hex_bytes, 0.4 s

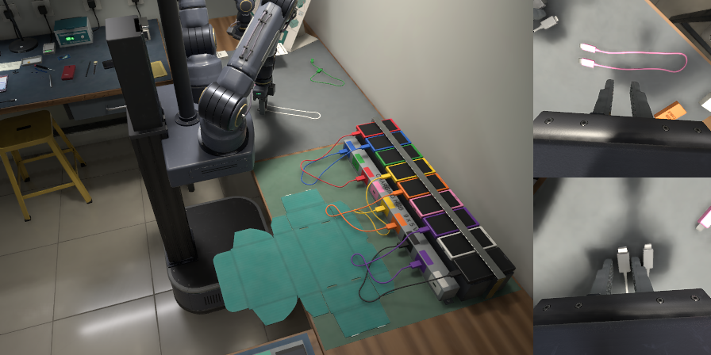R -28 985 1356, 0 100 0, 27 0 96, 26. L -90 867 1546, 0 100 -1, -74 1 67, 23. Base. Camera 998, -1 71 70, 100 2 0

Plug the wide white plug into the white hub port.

7FD803802800800800FFF800800800800800800CAD800800800
